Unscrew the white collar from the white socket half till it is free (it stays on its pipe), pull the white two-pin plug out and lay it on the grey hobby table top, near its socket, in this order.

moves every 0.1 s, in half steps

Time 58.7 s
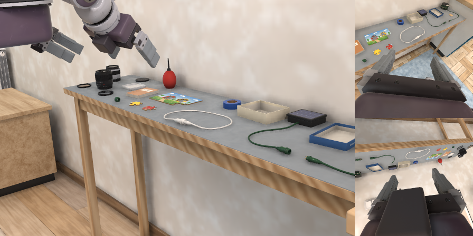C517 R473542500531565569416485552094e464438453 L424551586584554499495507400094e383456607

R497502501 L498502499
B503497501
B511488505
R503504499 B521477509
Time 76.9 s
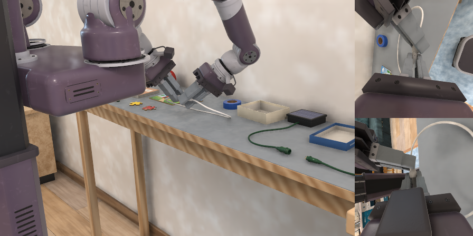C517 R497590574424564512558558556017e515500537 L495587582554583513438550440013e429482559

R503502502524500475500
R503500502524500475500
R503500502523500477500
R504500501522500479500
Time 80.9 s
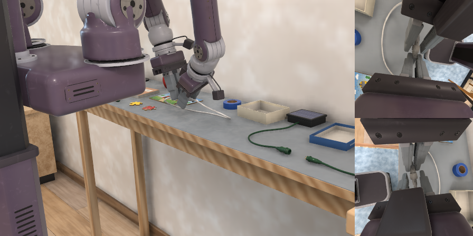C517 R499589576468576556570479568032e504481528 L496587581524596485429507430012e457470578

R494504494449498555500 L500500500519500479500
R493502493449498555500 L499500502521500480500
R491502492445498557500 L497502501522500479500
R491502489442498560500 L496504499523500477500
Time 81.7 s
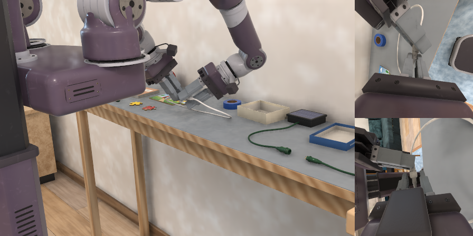C517 R497588574414550501546577544032e518506539 L495586582551585511437546438012e441475565

R495500497477500528500 L497504498510500492500
R495500497487500515500 L497504498505500496500
hold
R497502501
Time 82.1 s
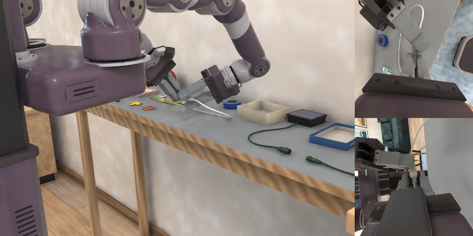C517 R497588574409542497538585537032e519515540 L495587582554583514438550440012e438477563

R497502501502500501500
hold
hold
L500500500
R500502500
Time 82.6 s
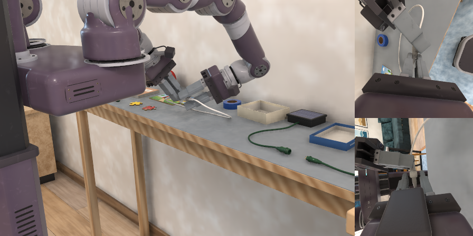C517 R497588574409542497538585537032e519516540 L495586582553583514438550440012e438477563

hold
hold
R498502499500500500468
hold
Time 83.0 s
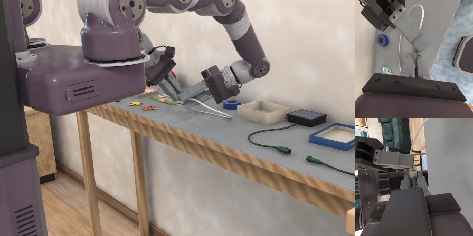C517 R497588574409542497538585537021e519516540 L495586582553583514438550440012e438476563

hold
hold
hold
R500502500507500493500 L498502499497500501500
R500506500517500482500 L497502498494500506500e490492500
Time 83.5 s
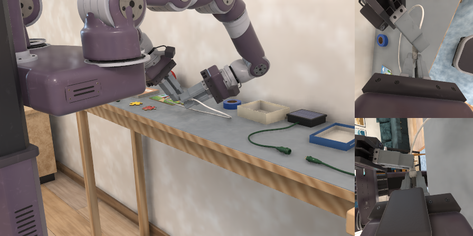C517 R497589574411545499541582540017e519514540 L495586582553584513437549439012e439476564

R500508500527500470500 L495502497489500509500
R502506501534500460500 L496500495487500513500
R503506502539500456500 L498500496484500516500
R504506505541500458500 L499502497484500516500
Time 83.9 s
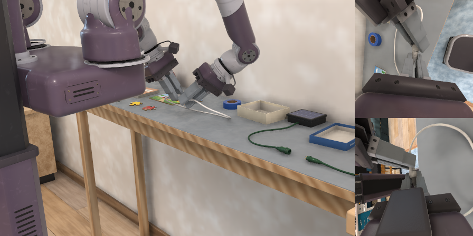C517 R497590574427566516561553559017e516497538 L495586582544590503433535435012e443473568

R504504505539498456500 L499504497484498516500
R503502507540498455500 L499502497486498517500
R503500507542498456500 L501504496486500517500
R504500505541498458500 L502504494484500516500
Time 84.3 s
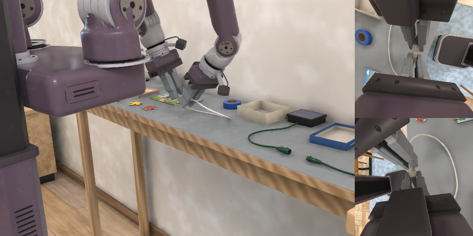C517 R498590575451578538572511569017e511483533 L495586582532594493430518431012e453468575

R501500506541498458500 L499506494484500516500
R501500506541498458500 L499506494485500514500
R501498506541498458500 L498506496485500514500
R501496506542498456500 L498504496487500515500
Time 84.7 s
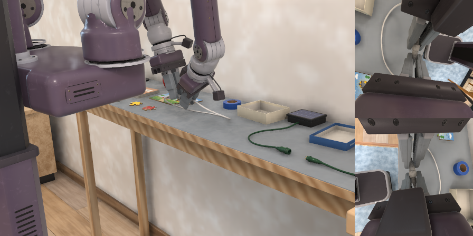C517 R499590576473576559569473567017e505481528 L495586582522596482428504431012e456469579

R501496506542498456500 L499504497486498517500
R502496504542498456500 L499504497487498515500
R502496504542498456500 L501504498485498514500
R502494501542498456500 L500504500485498514500
